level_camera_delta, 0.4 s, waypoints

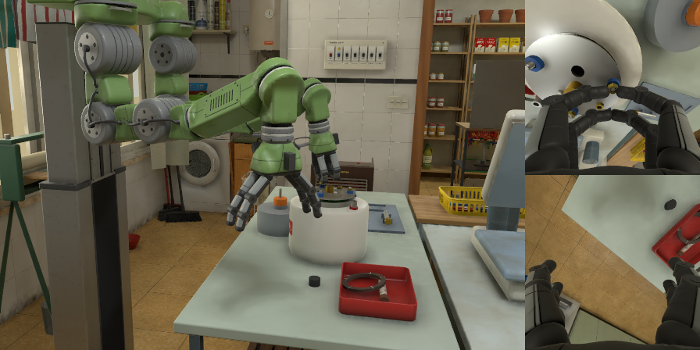R 28 275 871, 0 100 1, 87 0 50, 126, tips 19 -85 140, 18 85 140, -18 85 140, -18 -85 140. L 194 310 1343, 21 98 6, -14 -3 99, 7, tips 19 12 130, 18 -12 131, -18 -6 130, -18 5 130. Base. Camera 503, 0 21 98, 100 -1 0

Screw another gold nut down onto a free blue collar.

R500500500t500500500i500500500m500500500r500500501 L495501486499604500493t500495497i500507496m500507496r500493496 B500500500
